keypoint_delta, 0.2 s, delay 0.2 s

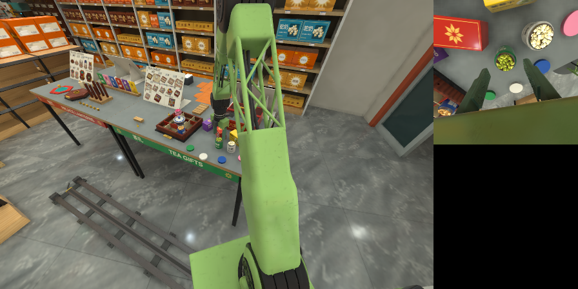R 17 650 768, 0 100 0, 67 0 -75, 68. Base. Head -16 43. Camera 745, 0 69 73, 100 0 0

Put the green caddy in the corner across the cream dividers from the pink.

R499505500 B500500500
